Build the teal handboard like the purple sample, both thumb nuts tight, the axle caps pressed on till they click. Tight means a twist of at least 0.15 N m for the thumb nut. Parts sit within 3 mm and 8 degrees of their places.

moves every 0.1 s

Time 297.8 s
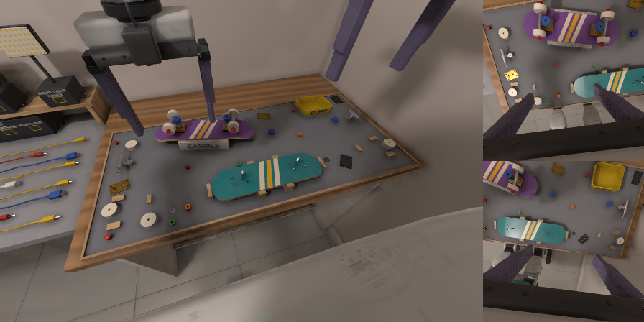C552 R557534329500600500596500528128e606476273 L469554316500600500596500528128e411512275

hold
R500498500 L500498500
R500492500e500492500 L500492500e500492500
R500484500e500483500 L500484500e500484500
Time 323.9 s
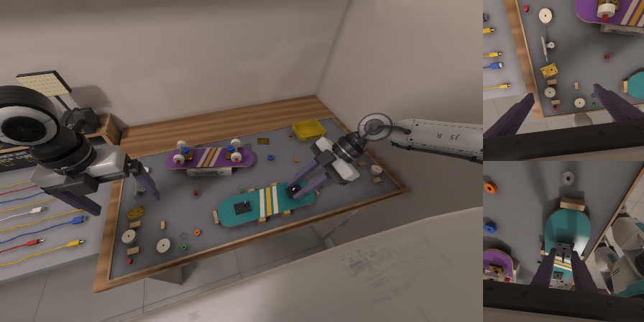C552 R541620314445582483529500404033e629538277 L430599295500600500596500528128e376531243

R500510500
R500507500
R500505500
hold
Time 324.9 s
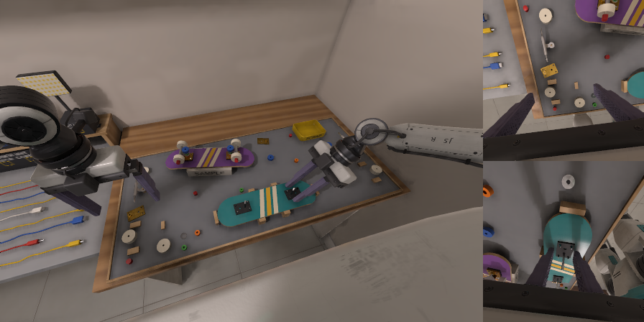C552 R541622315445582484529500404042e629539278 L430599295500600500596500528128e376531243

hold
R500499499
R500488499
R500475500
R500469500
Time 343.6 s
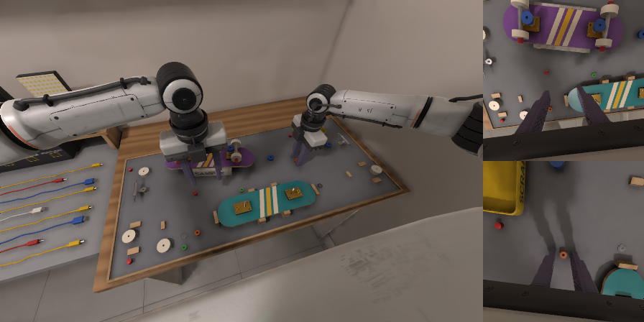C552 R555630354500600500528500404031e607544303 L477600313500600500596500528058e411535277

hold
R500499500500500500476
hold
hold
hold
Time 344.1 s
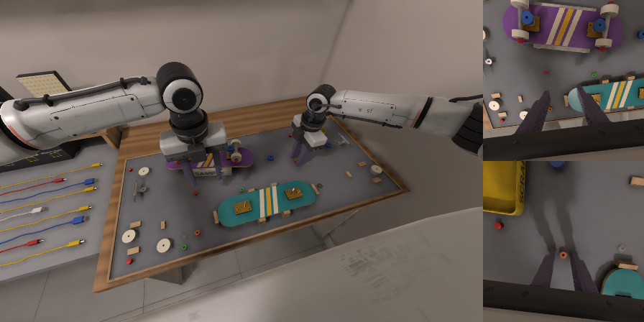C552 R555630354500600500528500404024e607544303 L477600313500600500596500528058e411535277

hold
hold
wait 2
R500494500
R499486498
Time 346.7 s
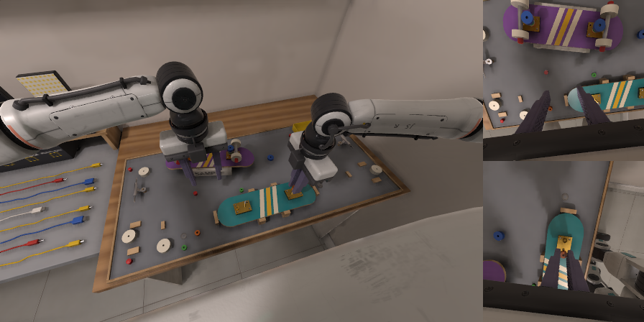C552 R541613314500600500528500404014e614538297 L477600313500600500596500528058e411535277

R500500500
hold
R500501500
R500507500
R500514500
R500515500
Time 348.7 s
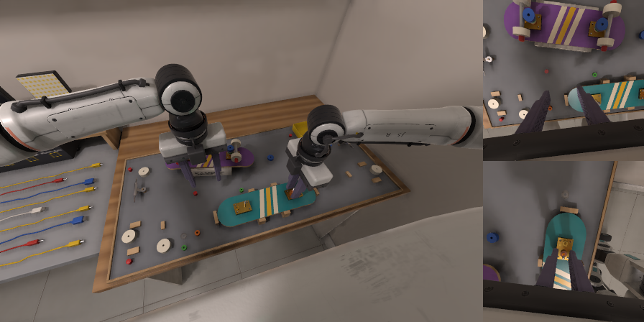C552 R541619314500600500528500404023e614541297 L476600313500600500595500530058e410535277

R498461508 L494515478500482500500
R496466521 L491520470500476500500
R494474534e487489513 L490523467499473500500e483513488
R492480542e482490516 L490524466499471500500e482512487
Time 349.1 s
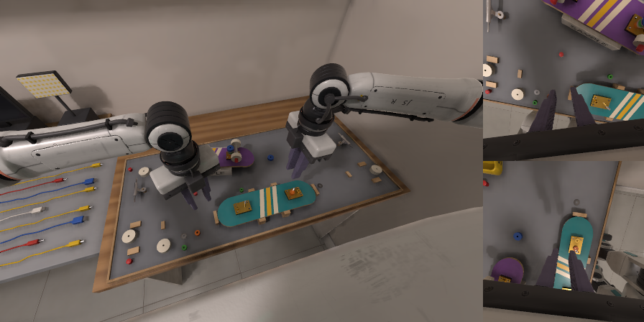C552 R539603325500600500528500404023e612536300 L473610299500600500576500565031e403540273

R491482545 L490523466499472500500
R491483545 L491522468500474500500
R493490536 L493521475500480500500
R496502521 L496519486499489500500
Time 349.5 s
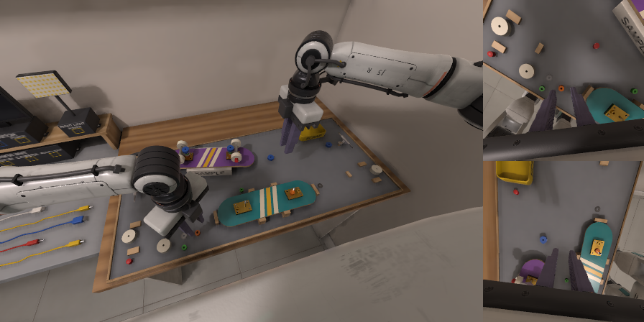C552 R536598342500600499528499404023e603533307 L469620286500600500550500587031e397546267

R499508510 L499513495499496500500
R500505504 L500506499
R500501501
L500500500500500500500
hold
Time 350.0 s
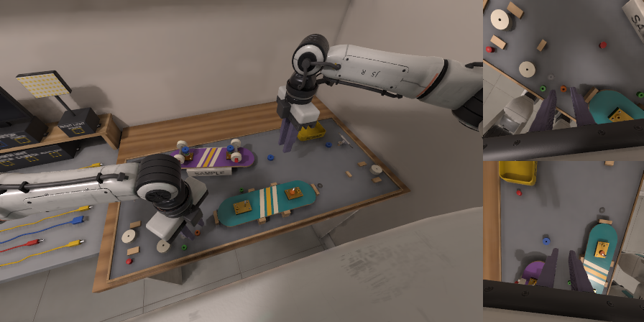C552 R536600344500600500528500404023e601534308 L469622286500600500548500588031e397548266

L500506500
L500516500
L500520500
L500515500
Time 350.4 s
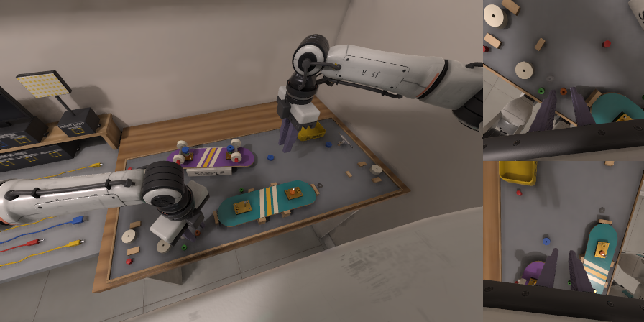C552 R536600344500600500528500404023e602534308 L469628286500600500548500588031e397551265

L500509500
hold
hold
L500500500500500500476
hold
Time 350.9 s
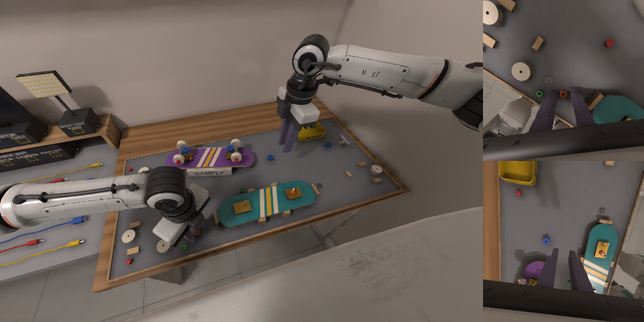C552 R536600344500600500528500404023e602534308 L469630286500600500548500588031e397553265

hold
hold
hold
hold
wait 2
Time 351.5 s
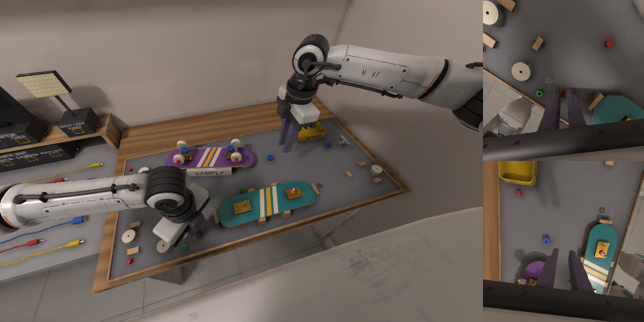C552 R536600344500600500528500404023e602534308 L469630286500600500548500588013e397553265

L500493499
L502485500500499500500e500489504
L512479506500497500500
L524476512500495500500
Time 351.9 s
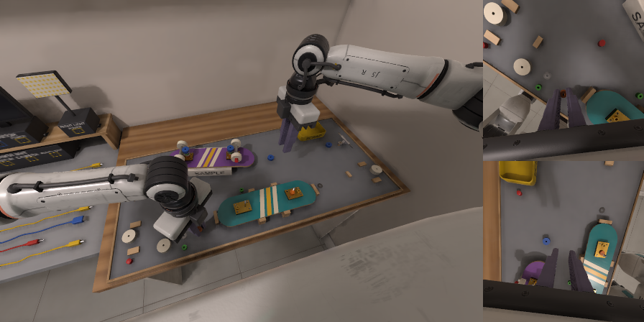C552 R536600344500600500528500404023e602534308 L473623288500600500546500589013e399549267

L534476517500493500500
L540479520500492500500
L542480521500491500500
L541480521501491500500
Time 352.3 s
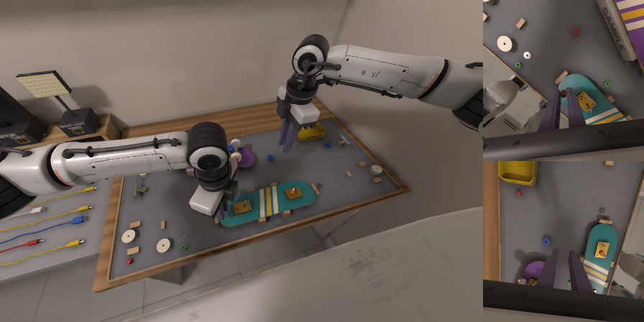C552 R536600344500600500528500404023e601534308 L490613296500600499534501594013e415547278

L540481520501491499500e540489516
L536484518501492499500
L525495512501495499500
L513506506
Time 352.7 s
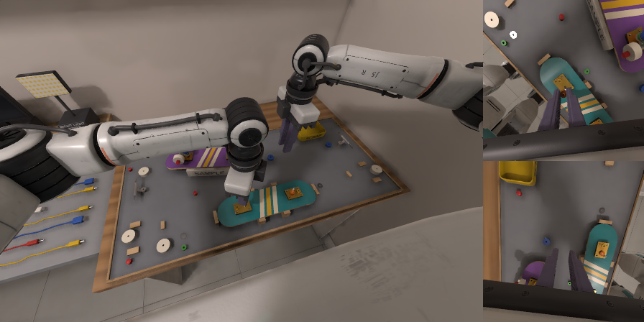C552 R536600344500600500528500404023e601534308 L503609303500600500524500597013e430543283

L504507503500499500500
hold
hold
hold
L500503500
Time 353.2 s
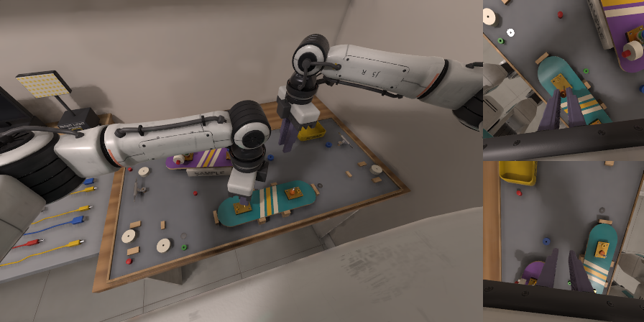C552 R536600344500600500528500404023e602534308 L504610303500600500524500597013e432544283

L501505501
L501507501
L500508500
hold
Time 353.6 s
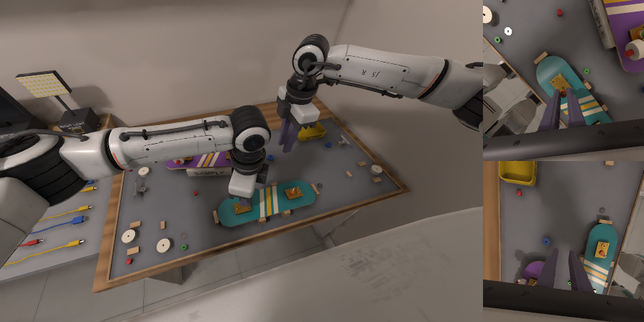C552 R536600344500600500528500404023e602534308 L504613303500600500524500597013e432546283

hold
L500500500
hold
L500502500
L500507500
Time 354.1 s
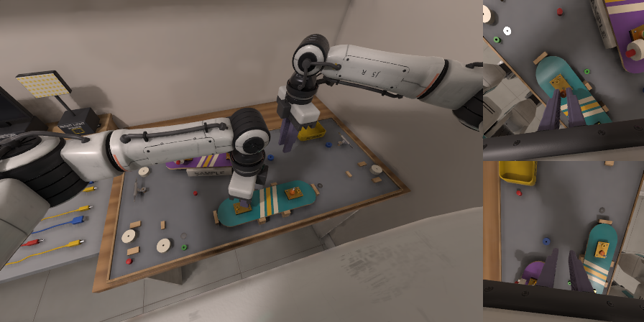C552 R536600344500600500528500404023e602534308 L504614303500600500524500597013e432546283

L500513500
L500515500
L500513500
L500509500
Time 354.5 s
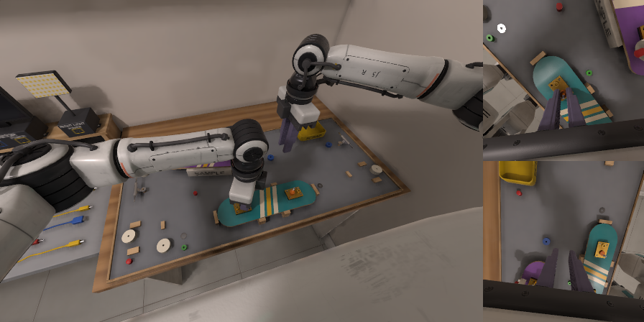C552 R536600344500600500528500404023e602534308 L504620303500600500524500597013e432549282

L500506500
L500504500
hold
hold
L500501500500500500515
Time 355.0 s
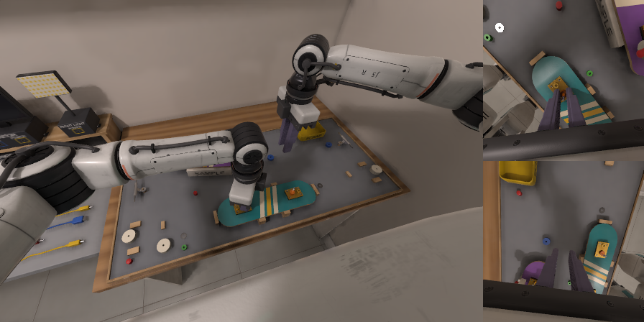C552 R536600344500600500528500404023e602534308 L504621304500600500524500597013e432550282

L500501500500500500510
hold
hold
L500490500
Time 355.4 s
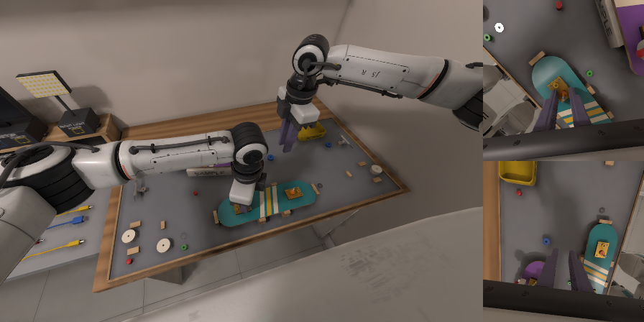C552 R536600344500600500528500404023e602534308 L504621303500600500524500597023e432550282

L500470499
L494464501500505500511e493479503
L483476504500515500500
L473490506500524500500
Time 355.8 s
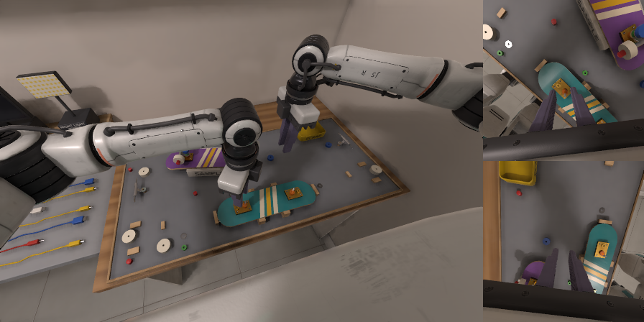C552 R536600344500600500528500404023e601534308 L499609304500600500539500592034e428544283

L467499507500529500500
L464503507499530500500
L464504507499531501500
L464504507500532501500
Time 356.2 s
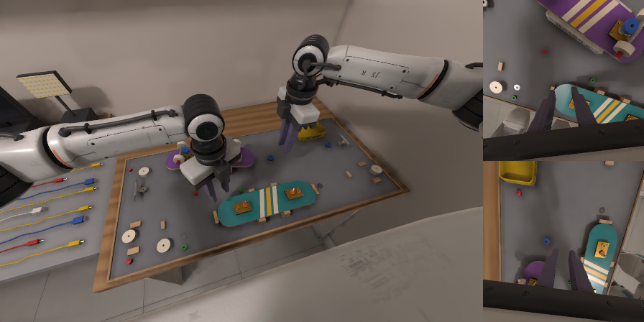C552 R536600344500600500528500404023e602534308 L485610307500600500572500569034e416543279

L464505507500532500500
L464505507500531500500e475495488
L465504507500531500500e477493488
L465504508500532501500
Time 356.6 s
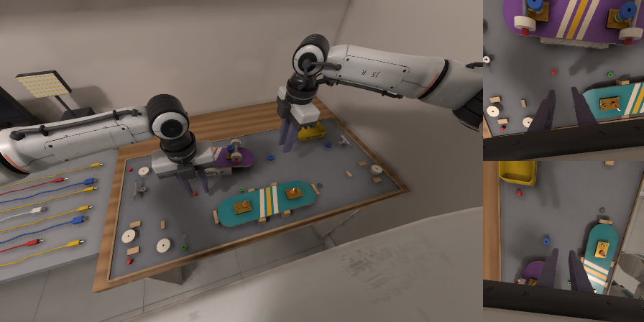C552 R536600344500600500528500404023e602534308 L467612311501600500598499522034e404541273

L464504508500532501500
L464504507500531500500
L464504507500531500500
L464504507500532501500
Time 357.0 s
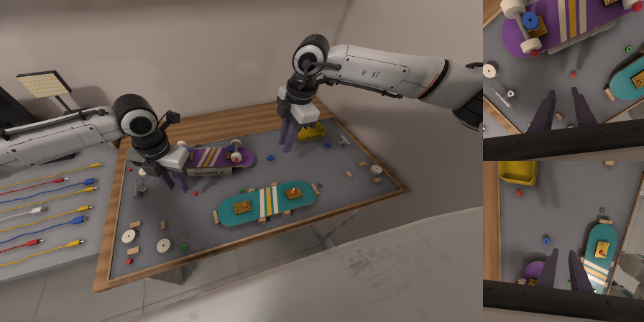C552 R536600344500600500528500404023e602534308 L451614314500600500597500474034e395540266

L464504507500532501500
L464504507500532500500
L464505507500531500500e487497487
L464504508500531500500e489495489
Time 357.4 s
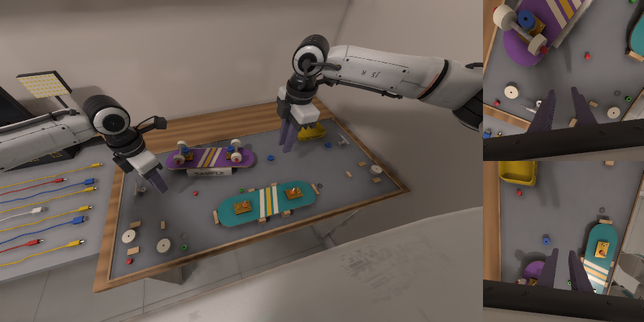C552 R536600344500600500528500404023e602534308 L435616317501600500573499432034e388540260

L464504508500532501500
L465504507501531501500
L467504507501530500500
L474507505500524500500
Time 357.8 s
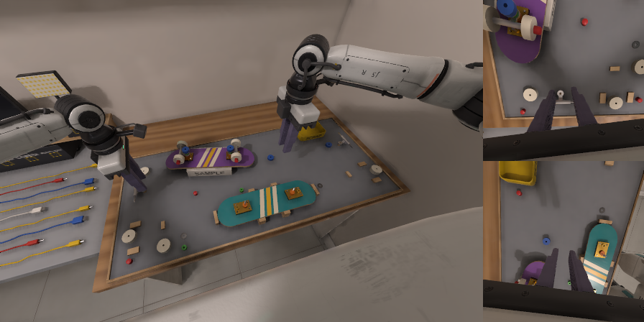C552 R536600344500600500528500404023e602534308 L420617320501600500536500407034e384539256

L484512503500514501500
L493511502500506501500
L498506501500502500500
hold
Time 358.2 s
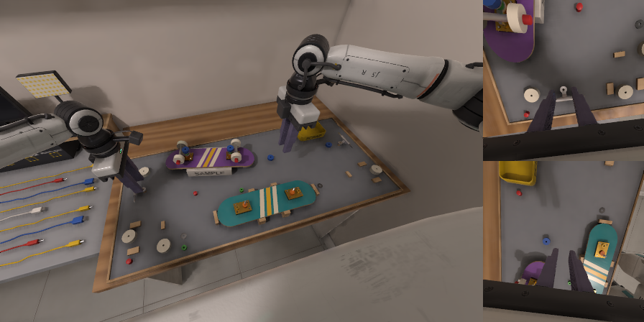C552 R536600344500600500528500404023e602534308 L417621321500600500527499404034e384541255

hold
hold
L500510500
L499520500
L499519500500499500500
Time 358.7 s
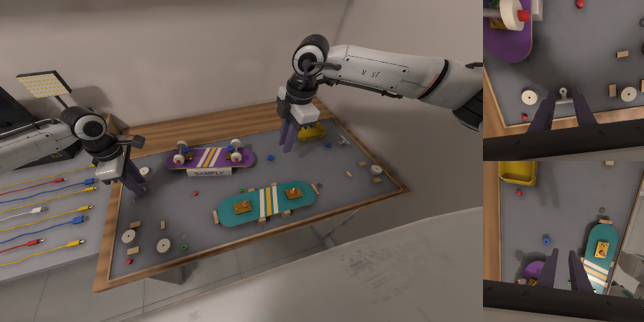C552 R536600344500600500528500404023e602534308 L417626321500600500527499404034e384543255

L500512500
L500506500
hold
hold
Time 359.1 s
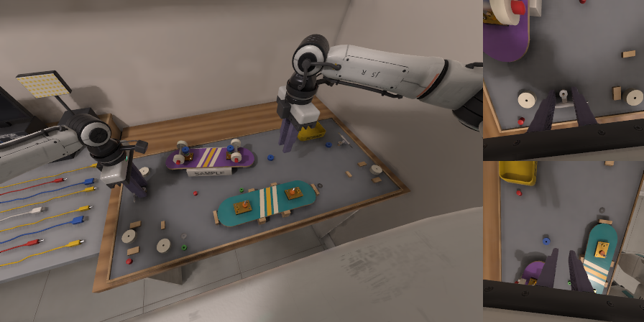C552 R536600344500600500528500404023e602534308 L417629321500600500528500404034e385544255

L501500500501500500474
hold
hold
hold
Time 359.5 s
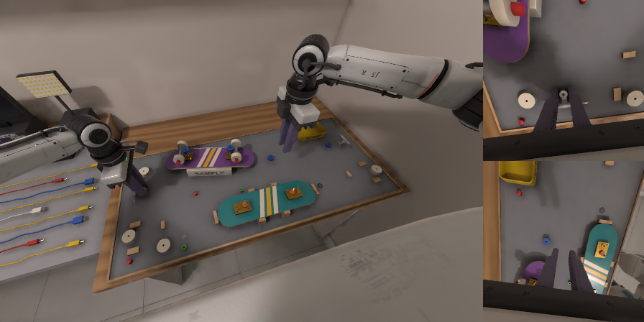C552 R536600344500600500528500404023e602534308 L417629321500600501528501404016e385544255

hold
hold
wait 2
L499490500e499492501
L502480500
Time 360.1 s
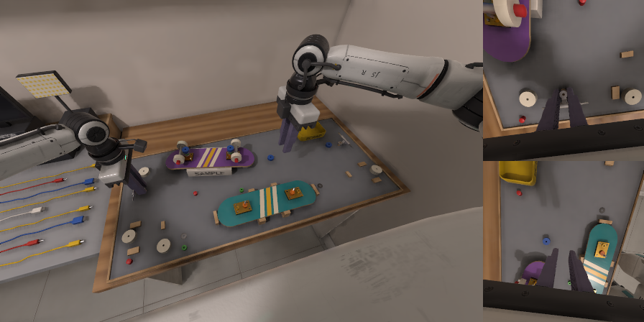C552 R536600344500600500528500404023e602534308 L417628321500600500528500404016e384543255

L515477497
L531481493
L542486492
L548491490499500500500
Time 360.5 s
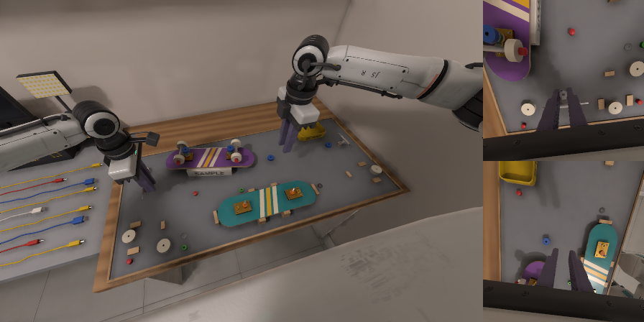C552 R536600344500600500528500404023e602534308 L429619318500600501528501404016e386540257

L550492490e517498519
L550492490e519496520
L550493490
L550493489
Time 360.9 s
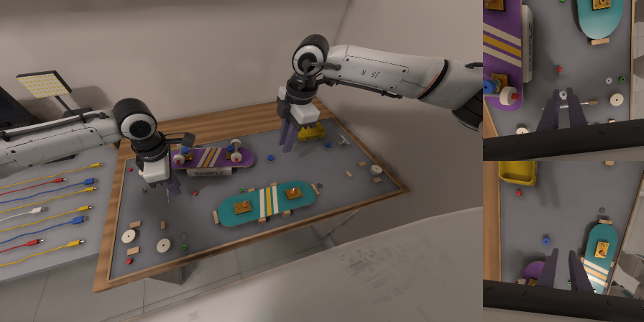C552 R536600344500600500528500404023e601534308 L454615313500600500528500404016e394539266

L550493489
L550493490
L550493490
L550493490e534497519
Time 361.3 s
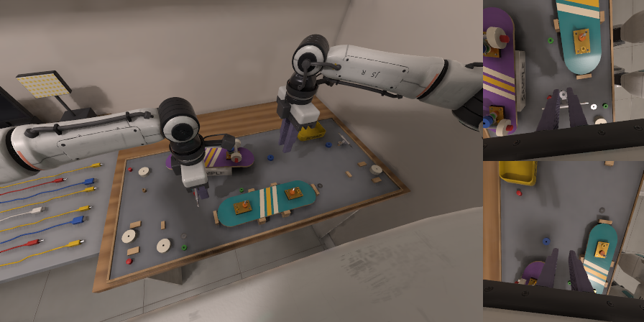C552 R536600344500600500528500404023e601534308 L473612309500600500528500404016e407540275

L550493490e537496518
L549492490e539498516
L548493490e538499513
L543495491e536499510
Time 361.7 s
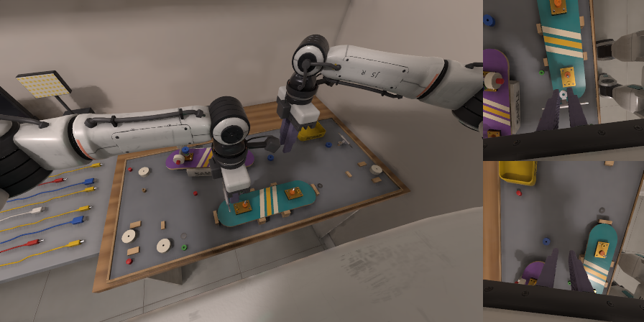C552 R536600344500600500528500404023e601534308 L498609304500600500528500404016e424538282

L530502494
L515509497
L505508499
L501503500
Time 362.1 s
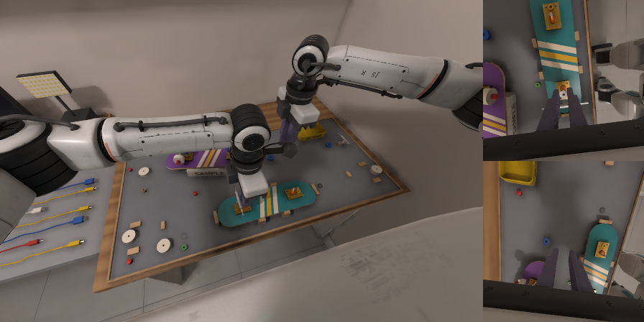C552 R536600344500600500528500404023e602534308 L504612303500600500528500404016e432540284

hold
hold
L499502500
L499505500
L499507501
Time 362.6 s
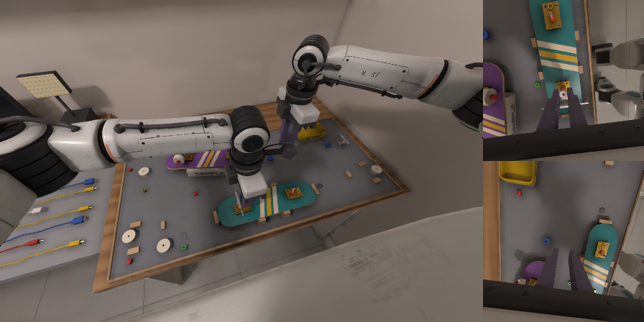C552 R536600344500600500528500404023e602534308 L504612303500600500528500404016e431541284

L500508501
L500505500
hold
hold
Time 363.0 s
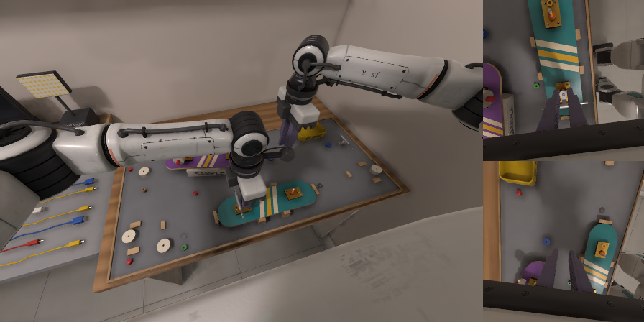C552 R536600344500600500528500404023e602534308 L504615303500600500528500404016e431542283

L500505500
L501509500
L501510500
L500509500
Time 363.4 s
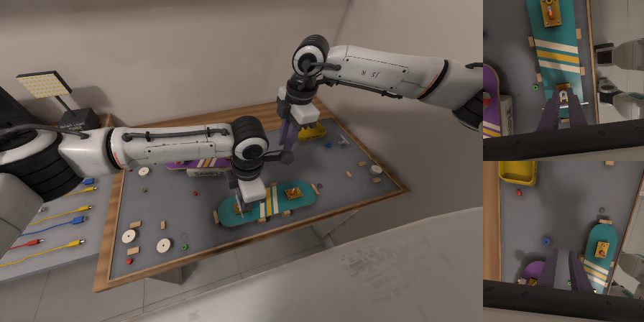C552 R536600344500600500528500404023e602534308 L504618303500600500528500404016e432543283

L500507501
L501504501
L501503500
hold
